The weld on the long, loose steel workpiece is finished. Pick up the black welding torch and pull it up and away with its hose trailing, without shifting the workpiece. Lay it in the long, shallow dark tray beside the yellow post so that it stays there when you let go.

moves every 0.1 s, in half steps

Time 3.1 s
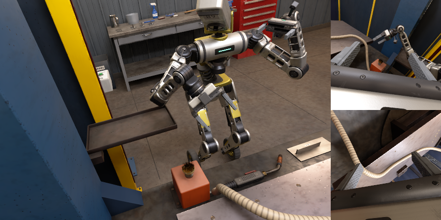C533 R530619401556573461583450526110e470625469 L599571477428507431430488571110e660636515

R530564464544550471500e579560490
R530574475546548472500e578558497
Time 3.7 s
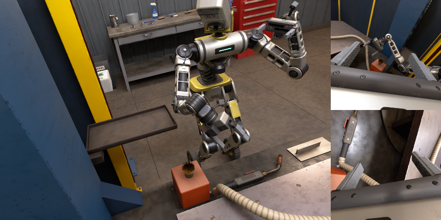C533 R542648396561575475557437447110e496642470 L599571478428507431430488571110e660636515

R536600521551532487500e563538521
R539586531548528489500e557530522
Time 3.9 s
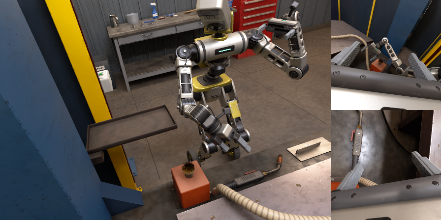C533 R546659399562576483547446430110e503647472 L599571477428507431430488571110e660636515

R537582536545524492500e551526525
R535578537541522494500e546522523
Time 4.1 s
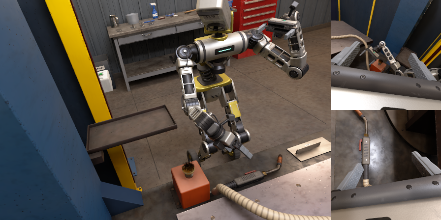C533 R550668403563577490538458417110e509650475 L599571477428507431430488571110e660636515

R534566539538518496500e541518523
R529556539534514497500e535514519
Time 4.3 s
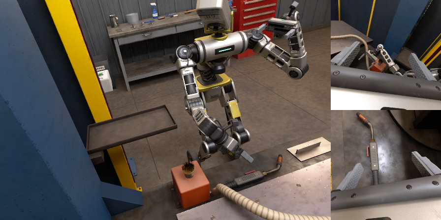C533 R554675407564577497532470410110e513652478 L599571477428507431430488571110e660636515

R525548535528512498500e529512515
R522538529522508499500e522508514
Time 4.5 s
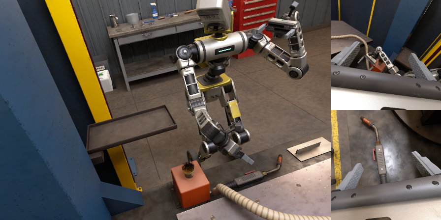C533 R557680411565576502528479406110e517653480 L599571477428507431430488571110e660636515

R517526523518506500500e516506510
R509516515512504501500e511504506
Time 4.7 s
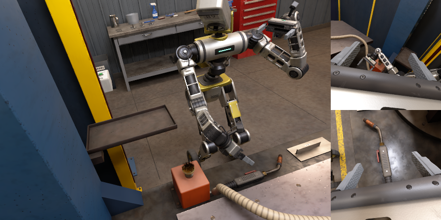C533 R558683413565576505526485404110e519654481 L599571477428507431430488571110e660636515

R505508506504502500500
hold
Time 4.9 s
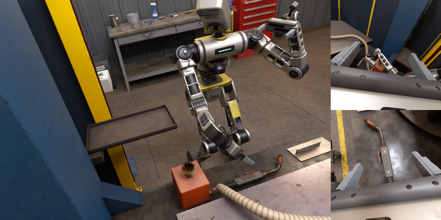C533 R559683413565576506525486404110e519654481 L599571477428507431430488571110e660636515

hold
R498500501
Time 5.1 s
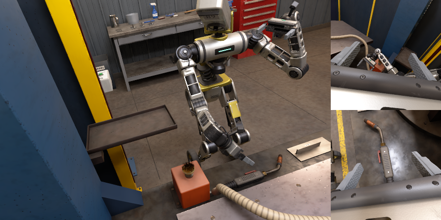C533 R559683413565576506525486404110e519654481 L599571477428507431430488571110e660636515

R498506501e500506500 L500506500e500508500
R500520500e500518500 L500520500e500520500
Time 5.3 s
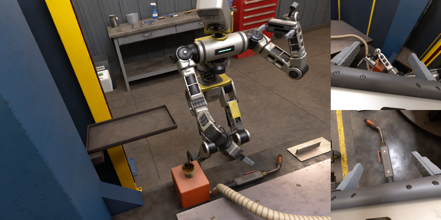C533 R559684414565576506525486404110e519655481 L599572477428507431430488571110e660636515

R502534499e499532498 L500534500e500534500
R500544500e499540498 L500544500e499544503
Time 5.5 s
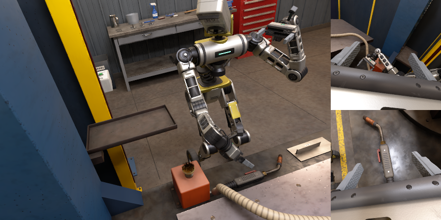C533 R559689413565576506525486404110e519658481 L599577477428507431430488571110e660640515

R500550500e498542501 L500550500e498550505
R500548500e498542501 L500548500e498548505
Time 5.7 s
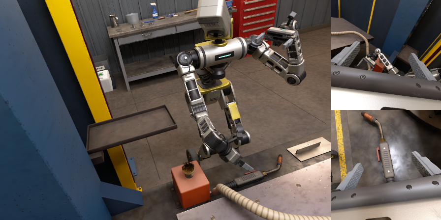C533 R559695414565576506525486404110e519663481 L599582477428507430430488571110e660646516

R500542500e500540500 L500542500e501542502
R500538500e500538500 L500538500e502538499
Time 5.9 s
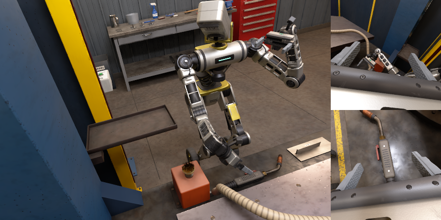C533 R559698413565576506525486404110e519668481 L599586477428507430430488571110e660651516

R500538500e500538500 L500538500e501536497
R500540500e500540500 L500540500e500540500
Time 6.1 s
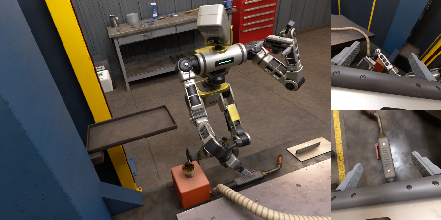C533 R559703413565576506525486404110e519672481 L599591477428507430430488571110e660655516

R500540500e500540500 L500540500e500540500
R500538500e502538499 L500538500e501536497
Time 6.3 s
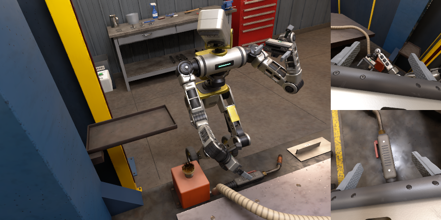C533 R559708414565576506525486404110e519676482 L599596477428507431430488571110e660660516

R500538500e502538499 L500538500e501538497
R500534500e499538498 L500534500e502534495
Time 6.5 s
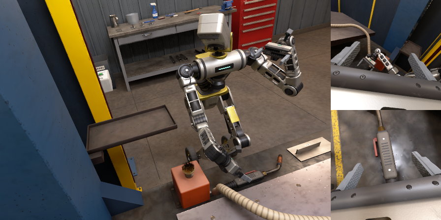C533 R559712414565576506525486404110e519681481 L599600477428507431430488571110e660664516

R500522500e501534497 L500522500e502522490
R500508500
